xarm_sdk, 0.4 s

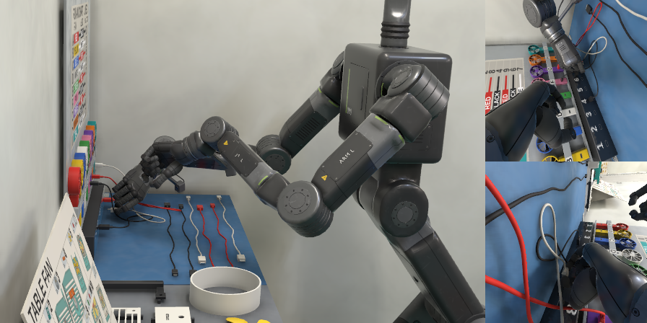R 639 -218 23, 76 3 -64, -5 100 0, 5, tips 18 33 106, 18 61 108, 6 46 62, -10 43 56, -22 42 51. L 560 -45 144, 72 26 -65, -34 94 0, 12, tips 17 -28 106, 17 -66 108, 7 -43 74, -10 -40 66, -22 -39 60. Base. Camera 582 1598 601, -15 -96 -23, -99 14 6
right.set_servo_cartesian([638.9, -218.4, 22.5, -179.8, 49.9, -177.2])
right.set_gripper_position(44)
right.move_thumb(17.5, 33.2, 106.0)
right.move_index(18.2, 60.8, 108.3)
right.move_middle(6.2, 45.7, 62.4)
right.move_ring(-10.2, 43.3, 56.1)
right.move_little(-22.5, 42.3, 51.0)
left.set_servo_cartesian([559.8, -44.7, 144.2, -179.8, 49.8, -160.0])
left.set_gripper_position(104)
left.move_thumb(17.0, -27.6, 106.3)
left.move_index(17.4, -65.7, 107.9)
left.move_middle(6.5, -43.1, 73.9)
left.move_ring(-9.6, -40.4, 66.0)
left.move_little(-21.7, -39.0, 59.7)
base.move(0.0, 0.0, 0.0)

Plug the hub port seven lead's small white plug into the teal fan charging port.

right.set_servo_cartesian([640.6, -218.6, 22.0, -179.6, 49.9, -177.2])
right.set_gripper_position(0)
right.move_thumb(18.5, 45.2, 101.1)
right.move_index(20.1, 48.7, 102.3)
right.move_middle(6.2, 45.7, 62.7)
right.move_ring(-10.3, 43.2, 55.9)
right.move_little(-21.5, 42.3, 50.0)
left.set_servo_cartesian([559.5, -44.6, 144.3, -179.8, 49.8, -160.0])
left.set_gripper_position(105)
left.move_thumb(16.9, -27.8, 106.2)
left.move_index(17.3, -65.5, 107.8)
left.move_middle(5.8, -43.3, 73.5)
left.move_ring(-9.7, -40.7, 65.8)
left.move_little(-21.5, -39.1, 59.3)
